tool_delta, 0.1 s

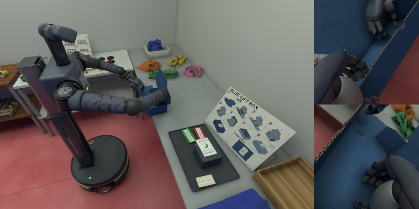R -17 850 945, 3 100 1, -24 -1 97, 37, tips 16 19 124, 21 68 124, 4 73 125, -13 74 122, -27 77 109. L -173 806 1094, 20 98 -5, -96 21 20, 46, tips 15 -17 124, 21 -77 125, 4 -77 125, -12 -78 122, -27 -79 109. Base. Camera 867, -1 66 75, 100 2 0

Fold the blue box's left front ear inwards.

R502500513499501500501t499502501i500505501m500500500r500500500l500500500 L499498502500500500501t500500500i501500500m500500500r500500500l500499500 B500500500
